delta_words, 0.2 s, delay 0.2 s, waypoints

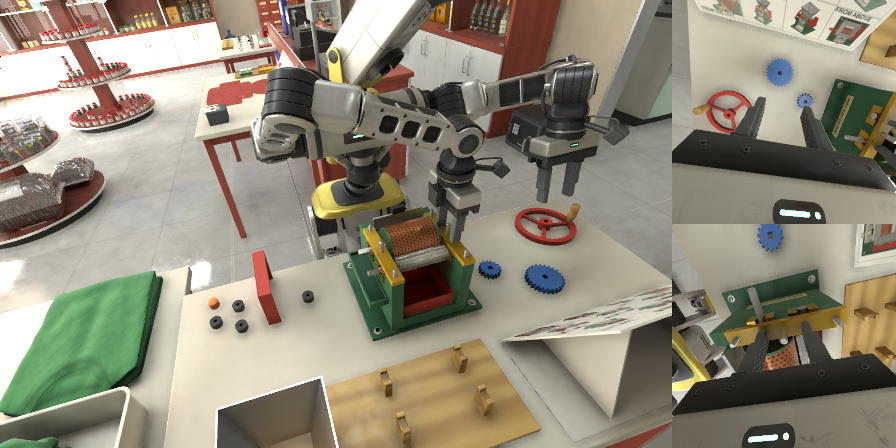R 188 473 534, 1 100 0, 26 0 -97, 46. L 409 428 565, 5 98 -20, -97 0 -25, 50. Base. Camera 661, -7 63 77, 99 11 0

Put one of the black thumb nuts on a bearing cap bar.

R up 4 tipleft 1 L left 1 tipaway 0 B500500500
